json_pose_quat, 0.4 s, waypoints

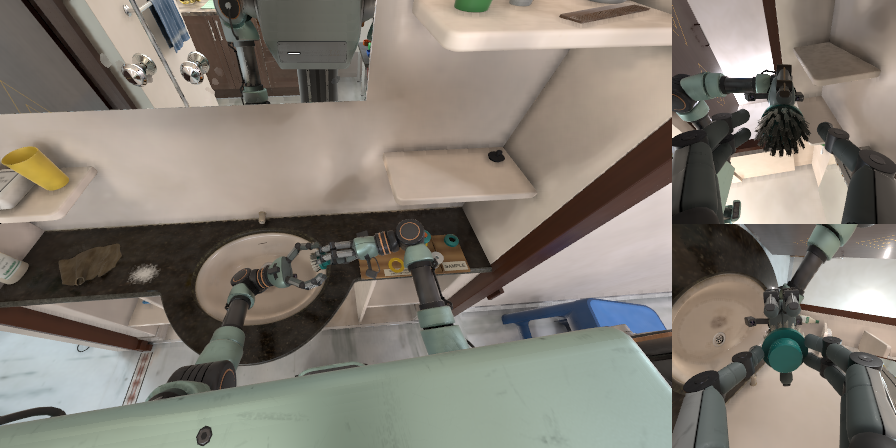R 421 -22 1019, 2 94 -34, -17 34 93, 43, tips 0 -30 145, 12 30 146, -12 29 146. L 422 2 1011, 0 -93 37, 99 7 16, 75, tips 0 46 146, 12 -45 147, -12 -45 147. Base. Camera 125 -10 1604, 57 -8 -82, -14 -99 0
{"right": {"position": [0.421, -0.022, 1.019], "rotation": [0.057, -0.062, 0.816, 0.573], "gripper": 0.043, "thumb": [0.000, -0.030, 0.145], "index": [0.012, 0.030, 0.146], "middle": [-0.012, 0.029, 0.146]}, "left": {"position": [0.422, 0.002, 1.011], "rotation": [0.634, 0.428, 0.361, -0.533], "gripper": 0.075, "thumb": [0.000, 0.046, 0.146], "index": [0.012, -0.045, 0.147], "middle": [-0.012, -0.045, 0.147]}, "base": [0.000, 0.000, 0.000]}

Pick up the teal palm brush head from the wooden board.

{"right": {"position": [0.422, -0.023, 1.019], "rotation": [0.059, -0.062, 0.815, 0.574], "gripper": 0.028, "thumb": [0.000, -0.006, 0.137], "index": [0.012, 0.009, 0.140], "middle": [-0.012, 0.010, 0.141]}, "left": {"position": [0.422, 0.001, 1.011], "rotation": [0.633, 0.431, 0.362, -0.531], "gripper": 0.071, "thumb": [0.000, 0.042, 0.146], "index": [0.012, -0.042, 0.147], "middle": [-0.012, -0.042, 0.147]}}
